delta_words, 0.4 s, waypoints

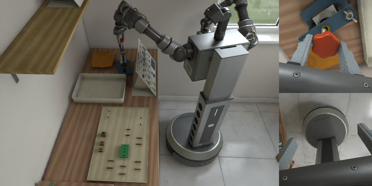R 509 1068 1555, 0 100 0, 97 0 23, 110. L -168 971 1489, 0 100 0, -57 0 -82, 46. Base. Camera 2063, -2 73 68, 100 2 0

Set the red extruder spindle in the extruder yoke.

R left 1 L down 4 cw 51 close 6 B500500500
